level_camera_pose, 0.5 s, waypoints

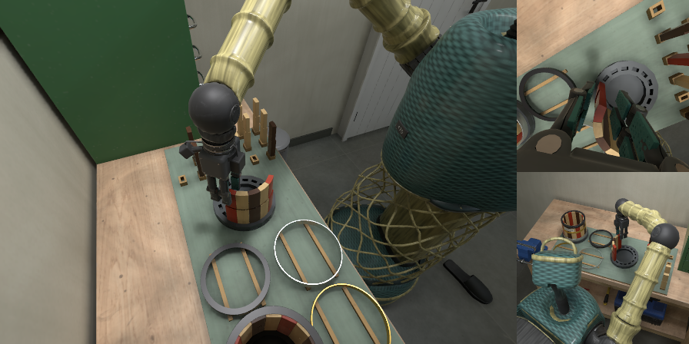R -73 489 365, 0 100 0, 38 0 93, 37. Base. Camera 653, 1 76 65, 100 -1 0
R482622341500600500538500593037 B500500500

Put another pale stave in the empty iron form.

R482610361499600500497500600037
